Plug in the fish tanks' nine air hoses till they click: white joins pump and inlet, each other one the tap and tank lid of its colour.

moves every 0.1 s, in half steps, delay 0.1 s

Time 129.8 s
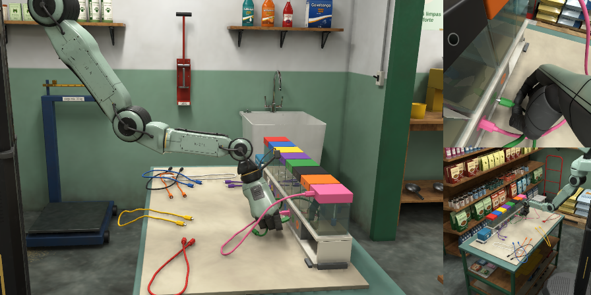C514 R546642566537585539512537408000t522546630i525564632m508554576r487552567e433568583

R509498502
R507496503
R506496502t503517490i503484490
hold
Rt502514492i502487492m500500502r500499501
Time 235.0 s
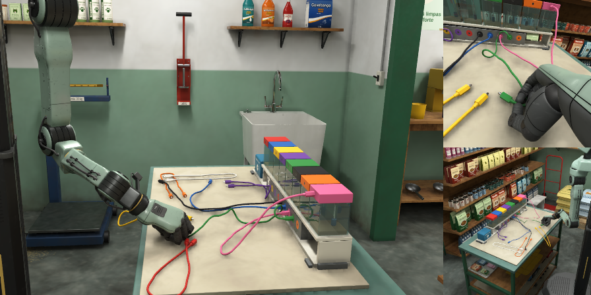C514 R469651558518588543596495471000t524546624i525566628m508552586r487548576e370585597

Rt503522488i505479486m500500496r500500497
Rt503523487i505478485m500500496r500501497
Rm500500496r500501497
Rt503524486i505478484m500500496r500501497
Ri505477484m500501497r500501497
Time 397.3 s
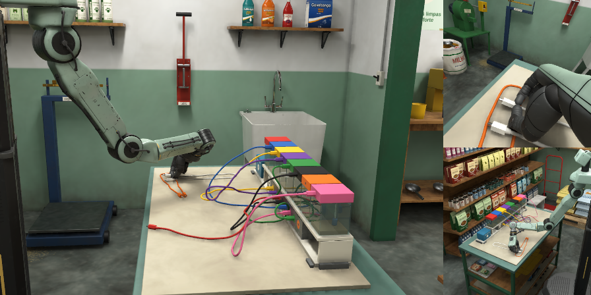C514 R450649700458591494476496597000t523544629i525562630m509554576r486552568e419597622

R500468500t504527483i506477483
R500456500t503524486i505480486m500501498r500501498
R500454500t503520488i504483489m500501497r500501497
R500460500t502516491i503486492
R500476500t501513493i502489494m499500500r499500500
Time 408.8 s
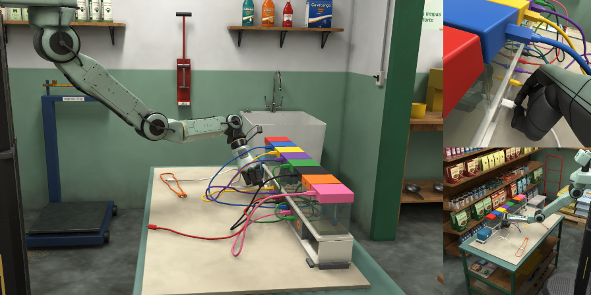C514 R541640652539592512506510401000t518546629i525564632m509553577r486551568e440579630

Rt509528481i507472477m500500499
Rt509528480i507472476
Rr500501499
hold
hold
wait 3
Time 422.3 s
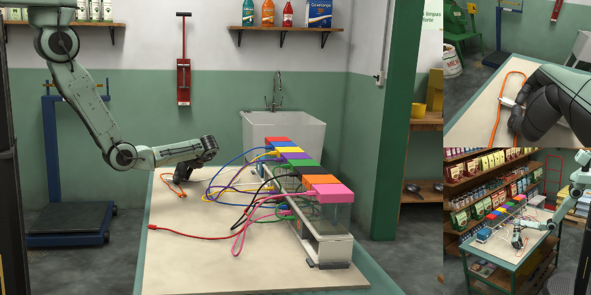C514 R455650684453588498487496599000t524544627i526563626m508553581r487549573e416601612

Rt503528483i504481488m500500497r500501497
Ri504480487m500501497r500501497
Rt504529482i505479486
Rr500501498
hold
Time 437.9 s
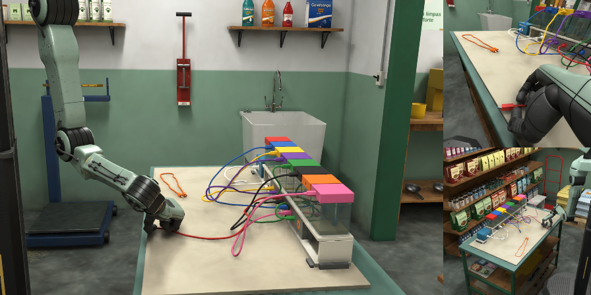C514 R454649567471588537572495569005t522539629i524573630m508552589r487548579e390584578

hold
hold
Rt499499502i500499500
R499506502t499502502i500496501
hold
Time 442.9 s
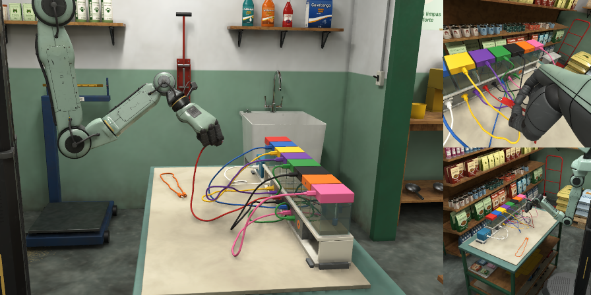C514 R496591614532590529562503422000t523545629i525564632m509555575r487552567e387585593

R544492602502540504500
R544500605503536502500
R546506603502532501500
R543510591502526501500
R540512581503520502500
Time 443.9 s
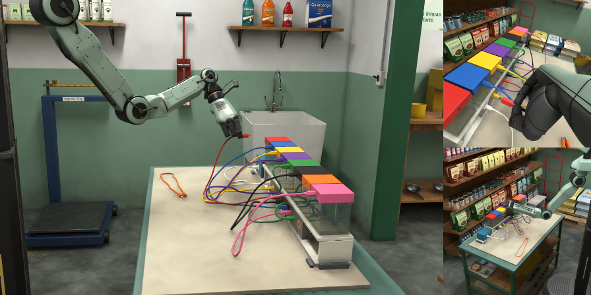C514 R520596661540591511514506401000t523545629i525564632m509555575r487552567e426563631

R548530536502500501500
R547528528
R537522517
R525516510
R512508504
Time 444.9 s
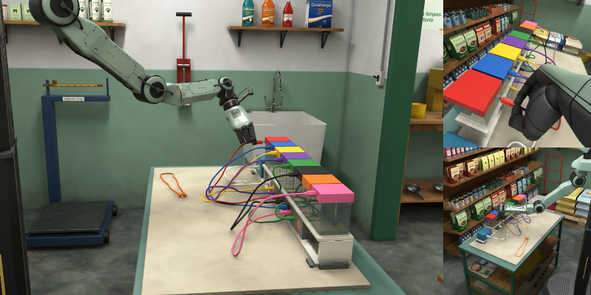C514 R534604672540591511512507401000t523545629i525564632m509555575r487552567e438548640

R513500503t501514492i503485490m500499500
R514500501m500499502r500500501
R512500502
R507498501
Rt502517490i504482488r500499501
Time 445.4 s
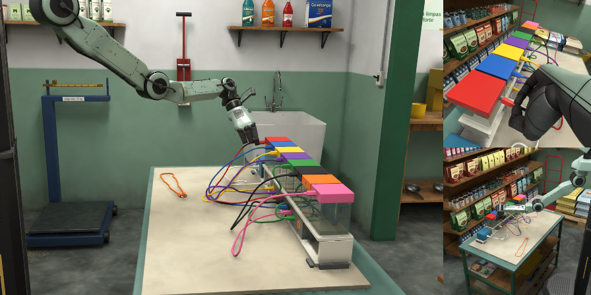C514 R537605672539591511512507401000t523545629i525564632m509554575r486553566e440545642

Rt503520488i505480486m500500501
Rt503523486i505478483
Rt504527482i506474479
R506496499t504529480i507472477
R507496498
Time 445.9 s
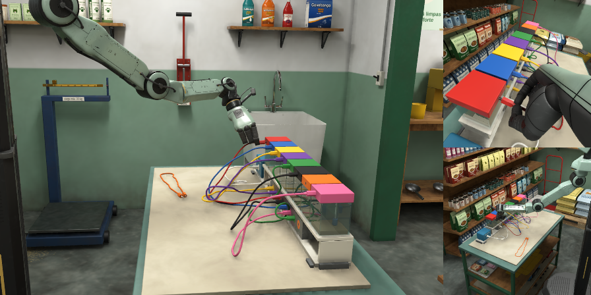C514 R537604672539591511512507401000t523545629i525564632m509554576r486552567e440545642

R508496496
R510494498
R520492498
R532488502
R540486504
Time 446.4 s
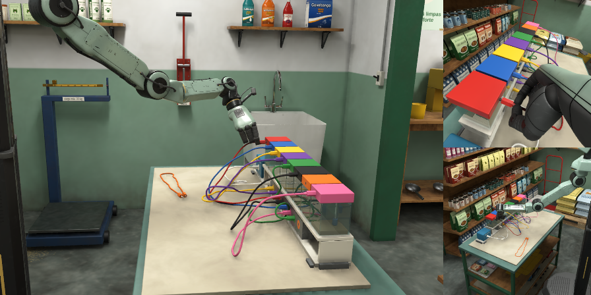C514 R537604672539591511513507401000t523545629i525564632m509554576r486552567e441544642

R549486506
R551486507
R539492506
R516502503
R496510499
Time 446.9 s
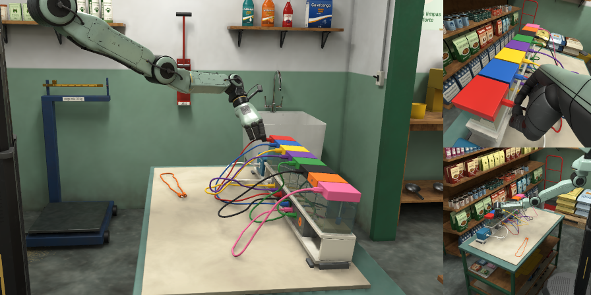C514 R544601673539591511512507401000t522546629i525564632m509554576r486552567e448531645

R487512497
R488506496
R494502495
R502496497
hold
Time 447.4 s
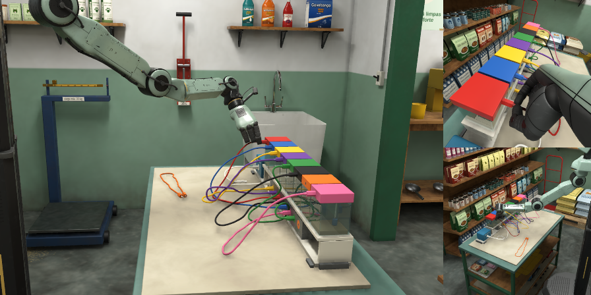C514 R539604672539591511513507401000t522545629i525564633m509554576r486552567e442543642

hold
hold
hold
hold
hold
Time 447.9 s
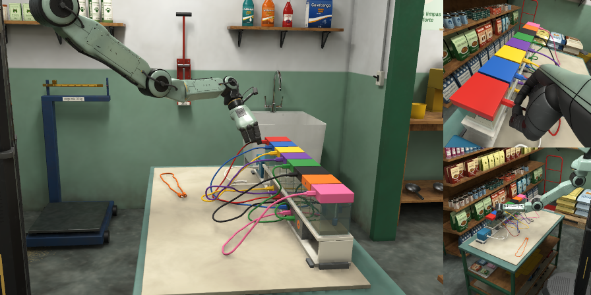C514 R539604672539591511513507401000t522545629i525564633m509554576r486552567e442543642

hold
hold
hold
hold
hold
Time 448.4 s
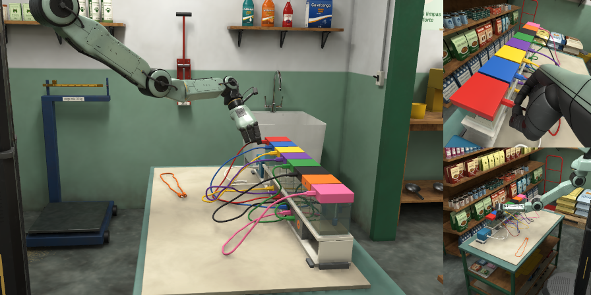C514 R539604672539591511513507401000t522545629i525564633m509554576r486552567e442543642

R501498498
R500500500t504523485i505478482m500499503r501499502
R498500499t502508494i502494492m500499507r501497507
R498498499t500496499i499507497m499499512r500499508
R497494498t500494500i499510499m499499509r500500508
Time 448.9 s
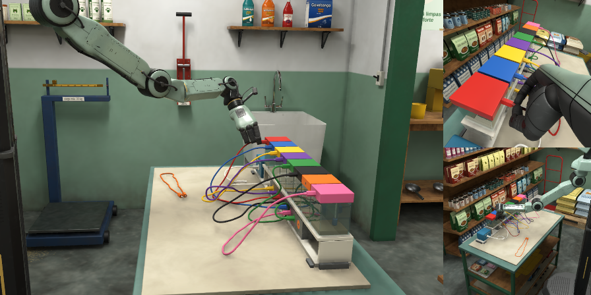C514 R538604672539591512513507401000t522545629i525565631m508553581r487549572e441543642

R490488497t500493500i499510500m500499505r500499506
R482488501i499504501m500500502
R474484507t500499500
R458482507500498500500
R444480506500494500500i500499500m500500501
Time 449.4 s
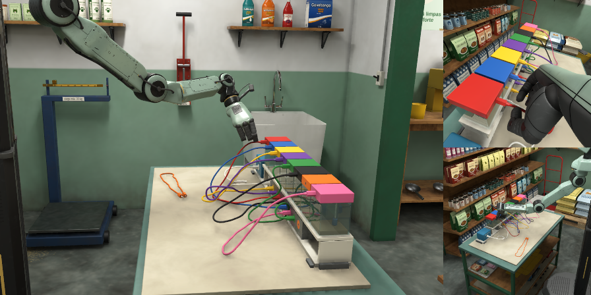C514 R534600673540591512513507401005t522539628i524574631m508552589r487548580e438547641

R438482501500490500500
R437490493500484500500
R439498487499476502500
R440502482497472500500
R440506482498470499500
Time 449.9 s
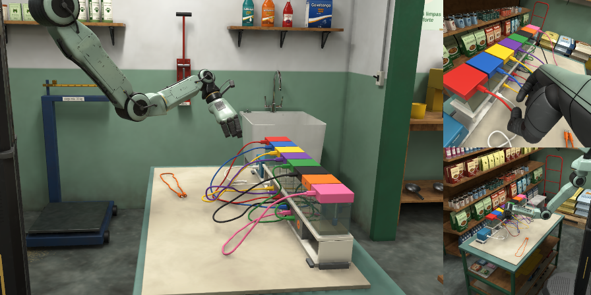C514 R516597672537591518528507404004t522539629i524574631m508552590r487548580e424563634

R439514480500462500500
R440518475499452502500
R440522470499446502500
R442526467499440502500
R442530467500434500500
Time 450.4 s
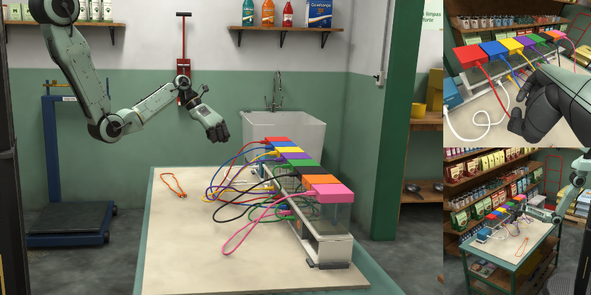C514 R499602666525592531566507425004t522539629i524574631m508552590r487548580e404578616

R446534465500432500500
R449536462500436500500
R450538460500440500500
R453538460498444499500
R457536458498448499500
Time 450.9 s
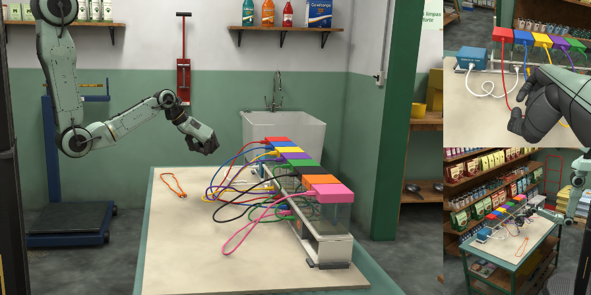C514 R483611655503592539597506478004t522539629i524574631m508552590r487548580e384585594

R461536456500452500500
R465538457500454500500
R470538458500456500500
R475544454500456500500
R480554448498458499500
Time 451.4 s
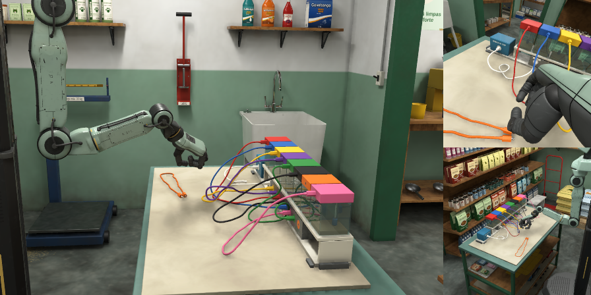C514 R473622643486592536597505523004t522539629i524574631m508552590r487548580e371585588

R488562444498462499500
R504570447500470500500
R519570454499480502500
R522552469497490500500
R515530484
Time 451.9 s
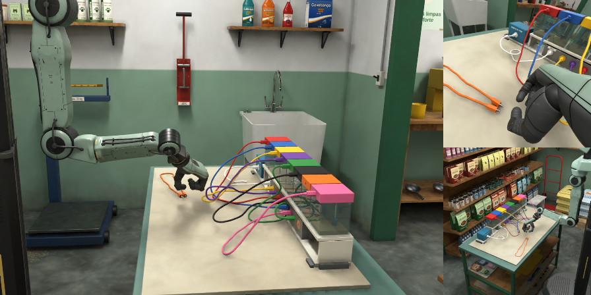C514 R473639629477592531587505549004t522539629i524574631m508552590r487548580e375585590

R507514495
hold
hold
hold
R488500537501504498500t500501500i500498500
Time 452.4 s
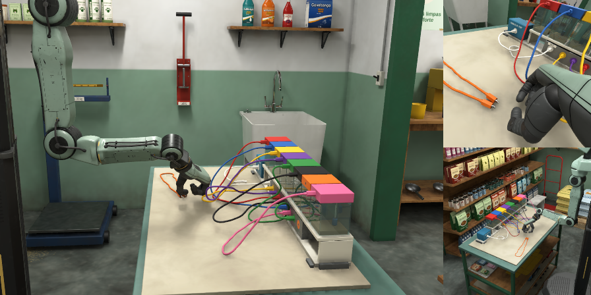C514 R474642628477593530587505549004t522539629i524574631m508552590r487548580e377585590

R477500574505506497500t500501499i500498499
R470506586507508495500t501509496i502491496m500500497r500500498
R471510584505508497500t500502500i500498500m500501500r500500501
R479516565505506497500t501504499i501496499m500500499r500500499
R486520543t499497502i499503502m500500502r500500501
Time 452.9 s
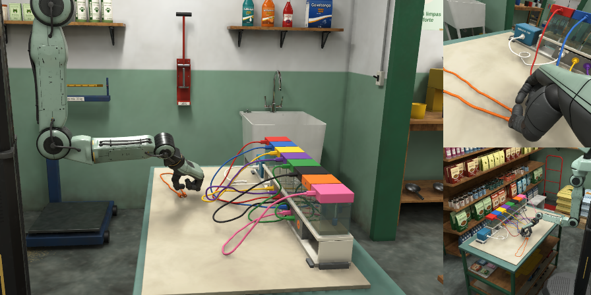C514 R468644647482592535590501544000t523544627i525568629m508552588r487548579e371585588

R492524519503502500500
R498524506503502500500
R499524502t500499501
R500520500
R498514499
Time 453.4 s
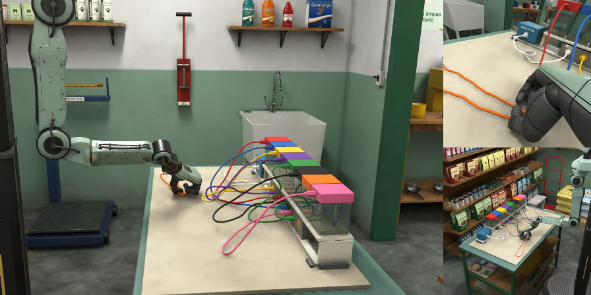C514 R467649651483591537590500543000t524543628i524570631m508552590r487548580e371585588

hold
Rt497499501
hold
Rt496498501
Rt496498502
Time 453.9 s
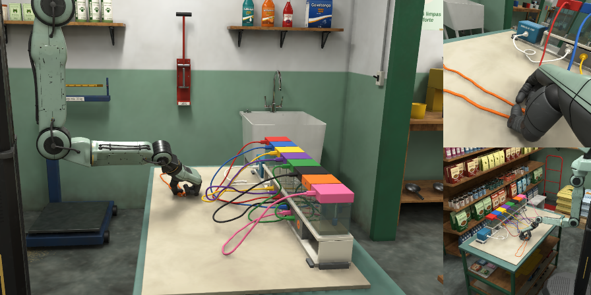C514 R467650651483591537591500542000t524543628i524570631m508552590r487548580e371585588

Rt496498502
Rt495498502
hold
hold
R500508497t495497501
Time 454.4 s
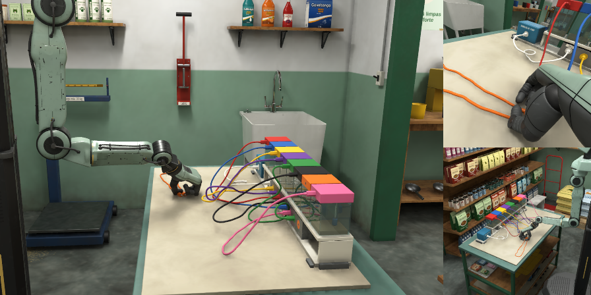C514 R467650652483591537591500542000t523543629i524570631m508552590r487548580e371585588

hold
hold
Rt495498501
Rt494498502
hold
hold
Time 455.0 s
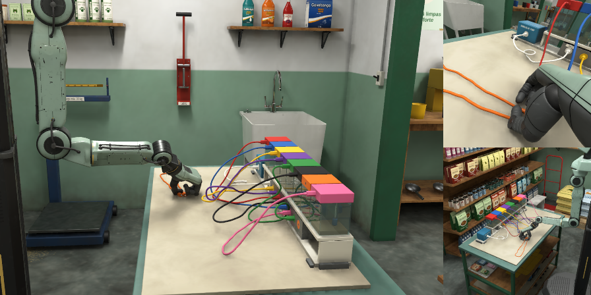C514 R467650652483591537591500542000t523542628i524570631m508552590r487548580e371585588

hold
R497508495t498502500i500497500
Rt499505500i501495500
Ri501495500
Rt499500500i501495500
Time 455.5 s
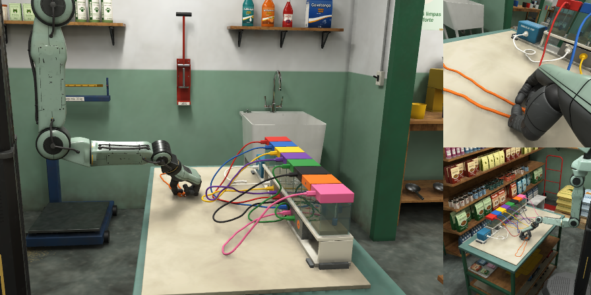C514 R467650651483591537591500542000t524545629i525567631m508552590r487548580e370585587

Rt498498500i500495500
Ri500495499
Ri501495498
R497508498t500511495i502491494m500500498r500500498
Rt501521489i504482487m500499496r500500496
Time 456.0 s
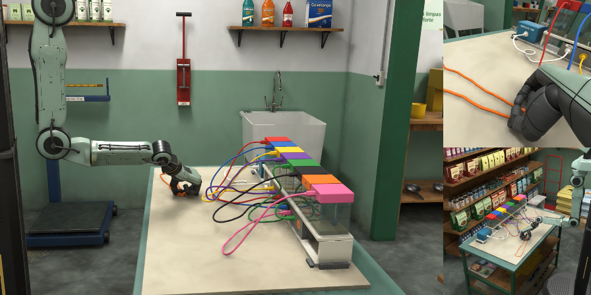C514 R467650651483591537591500542000t524543628i525563631m508552590r487548580e370585588

Rt503529481i506475479
Rm500500496r500500496
R498506499m500500496r500500497
R498498499m500500496r500500497
R500490497i506474479m500500496r500501497
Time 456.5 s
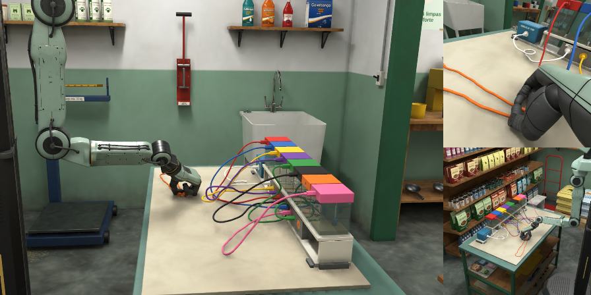C514 R467650651483591537591500542000t524545628i525563631m508552583r487548574e370585587

R501472496t503528481m500500496r500501497
R501456493t502525484i505477482m500500496r500501497
R500454490t501522487i504479485m500500496r500501497
R501462493t501518490i504483488m500500497r500501497
R501478496t500514492i503486490m500501497r500501497
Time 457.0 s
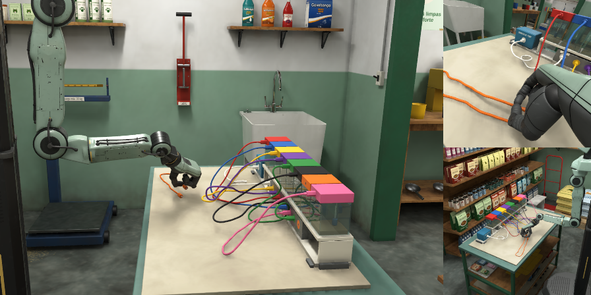C514 R467641649483591537591500542000t524546629i525563632m508552577r487550569e369585587

Rm500502499r500501498
Rr500502499
Rr500501500
R501498498
R503496487r500500501
R505496468
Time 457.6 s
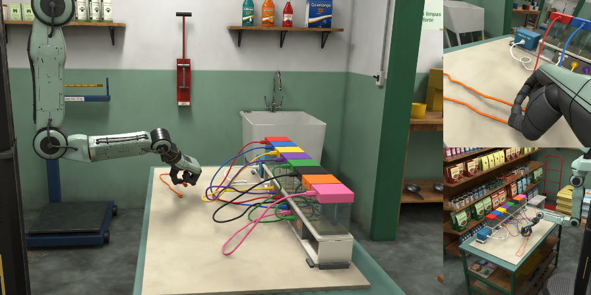C514 R467639649483591537590500543000t524545629i525563632m508554575r487552566e368585587

R508492435500498500500
R512488405497496500500
R512488392497494500500t501516491i504484489
R512490389497490500500t501519489i504482487
R510494388496486499500t502522487i505479485
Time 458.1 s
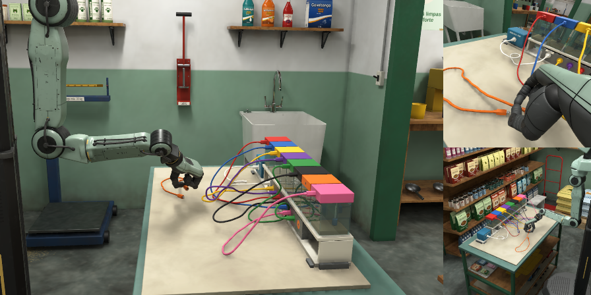C514 R469636629482592536589500545000t524545629i525563632m508554575r487552567e368585590

R507498385493480497500t502524484i505477482
R504500380493474497500t503527481i506474479
R504502373491468495500t503529480i507473477
R505504366489460494500
R506508364486452492500
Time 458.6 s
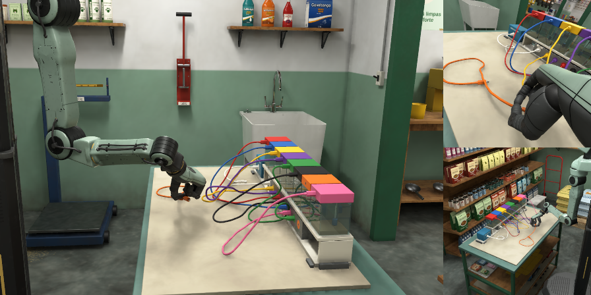C514 R471636596480594528578498562000t524546629i525563632m508554575r487552567e381585588

R509514367488448490500
R514524373489450491500
R521532381491458493500
R525538402492470494500
R527542424495482496500
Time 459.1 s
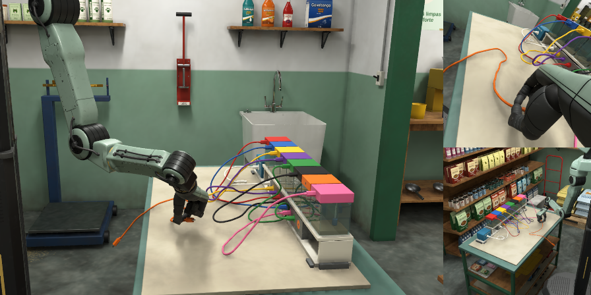C514 R474641560481598511544499590000t524546629i525563632m508554575r487552567e405580571

R523534449497490498500
R516522467
R508512483t503528480i507473478
Rt502524484i505476482m500501499r500500499
Rt502520487i505480485m500501498r500501498
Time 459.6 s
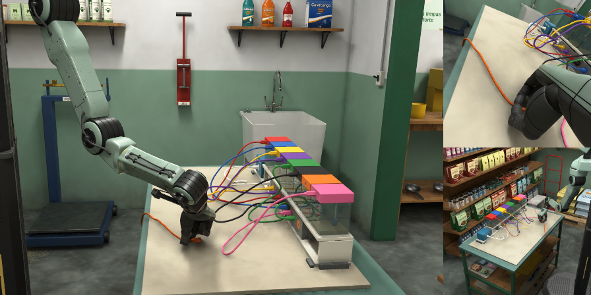C514 R479649547482598508536499593000t524546629i525563632m508554575r487552567e416573561

Rt501517490i504483488m500501498
Rt500514492i503485490
Rm500500501r500500501
Rm500499502
hold
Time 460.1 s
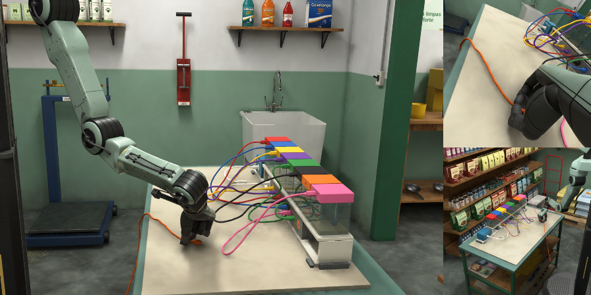C514 R479649547482598507536500593000t524546629i525563632m508555573r487553566e416573561

Rr500499501
hold
hold
hold
hold
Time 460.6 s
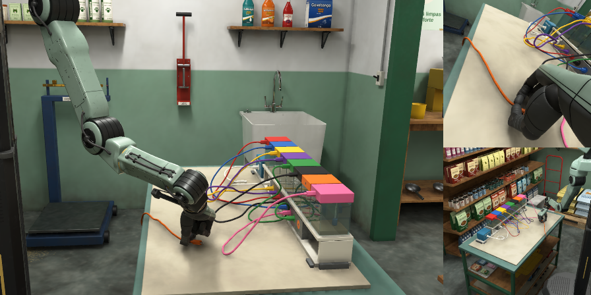C514 R479649547482598507536500593000t524546629i525563632m508554575r487552567e416573561

hold
hold
hold
hold
hold
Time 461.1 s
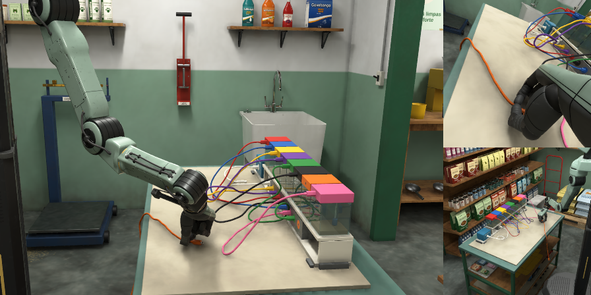C514 R479649547482598507536500593000t524546629i525563632m508554575r487552567e416573561

hold
hold
hold
hold
hold
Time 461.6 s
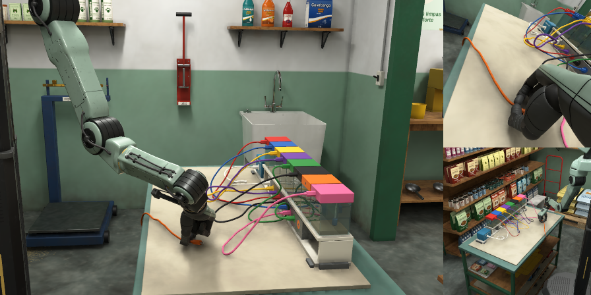C514 R479649547482598507536500593000t524546629i525563632m508554575r487552567e416573561

hold
hold
hold
hold
hold
